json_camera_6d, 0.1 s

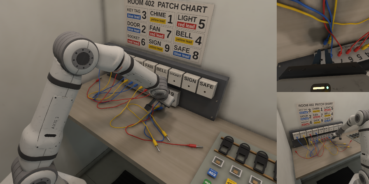R 133 60 948, 23 38 90, -76 -50 40, 13. Camera 608, 2 -85 -53
{"arm": {"position": [0.133, 0.060, 0.948], "rotation": [-0.603, 0.778, -0.176, -0.765, -0.502, 0.405], "gripper": 0.013}}

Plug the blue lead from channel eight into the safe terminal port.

{"arm": {"position": [0.138, 0.069, 0.973], "rotation": [-0.594, 0.784, -0.182, -0.766, -0.481, 0.427], "gripper": 0.013}}
